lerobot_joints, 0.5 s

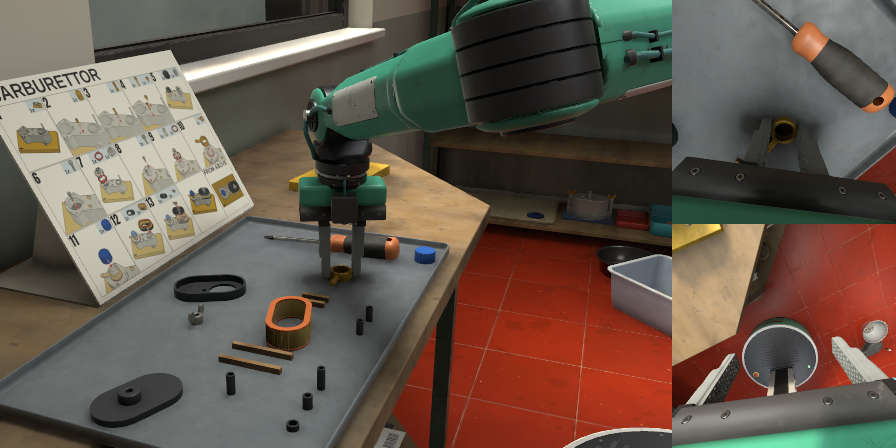R joints 102 37 -85 114 -76 97 -101, 487 -116 259, 0 0 -100, 0 -100 0, 110. L joints 86 81 -104 114 82 -73 -15, 458 463 21, 0 0 -100, -75 -67 0, 30. Torso joints 567. Base. Camera -62 1171 404, 56 -75 -34, -80 -60 1
{"right_j1.pos": 102.2, "right_j2.pos": 36.8, "right_j3.pos": -85.0, "right_j4.pos": 114.5, "right_j5.pos": -76.0, "right_j6.pos": 97.0, "right_j7.pos": -101.0, "right_grip.pos": 100, "left_j1.pos": 86.4, "left_j2.pos": 81.4, "left_j3.pos": -104.4, "left_j4.pos": 113.9, "left_j5.pos": 81.8, "left_j6.pos": -73.5, "left_j7.pos": -14.5, "left_grip.pos": 27, "t1.pos": 566.9, "forward.pos": 0.0, "left.pos": 0.0, "turn_left.pos": 0.0}

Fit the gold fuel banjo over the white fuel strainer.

{"right_j1.pos": 102.2, "right_j2.pos": 36.8, "right_j3.pos": -85.0, "right_j4.pos": 114.5, "right_j5.pos": -76.0, "right_j6.pos": 97.0, "right_j7.pos": -101.0, "right_grip.pos": 100, "left_j1.pos": 88.8, "left_j2.pos": 82.4, "left_j3.pos": -101.5, "left_j4.pos": 115.2, "left_j5.pos": 84.2, "left_j6.pos": -78.3, "left_j7.pos": -14.8, "left_grip.pos": 1, "t1.pos": 566.9, "forward.pos": -0.1, "left.pos": 0.0, "turn_left.pos": 0.0}
